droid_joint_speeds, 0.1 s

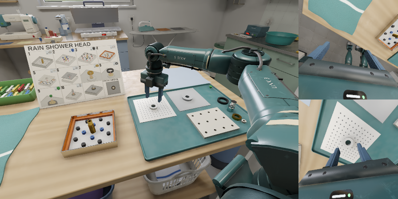R joints 95 54 -97 78 -86 87 -92, 530 -369 68, 0 1 -100, -91 -42 -1, 54. L joints 119 44 -98 87 -70 103 -136, 481 244 253, 0 0 -100, 0 -100 0, 110. Torso joints 378. Base. Head -35 36. Camera 101 -50 442, 67 -46 -59, -57 -82 0

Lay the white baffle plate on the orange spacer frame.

[0.03, -0.02, -0.32, -0.01, 0.08, -0.29, -0.02, 0.51, 0.00, 0.00, 0.00, 0.00, 0.00, 0.00, 0.00, 0.00, 0.002, 0.000, 0.000, 0.00, 0.00, 0.00]
